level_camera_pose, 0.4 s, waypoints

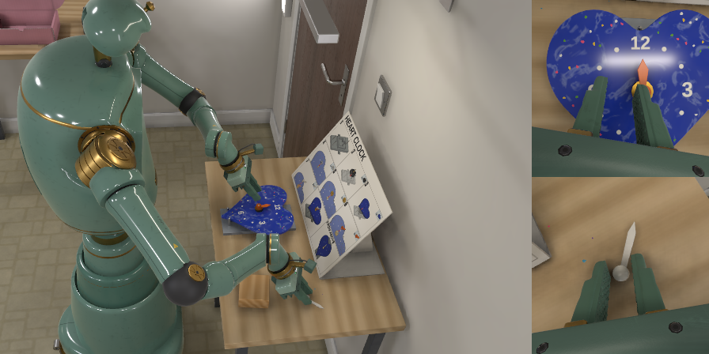R 200 1234 839, 57 82 -7, -14 1 -99, 22. L 56 1162 1145, 55 83 -4, -6 -1 -100, 26. Base. Camera 1252, 5 69 72, 100 -7 0
R550809460557582493486501401022 L514791536555583496494499400026 B500500500

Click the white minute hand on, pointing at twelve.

L513790559554584499499500400026
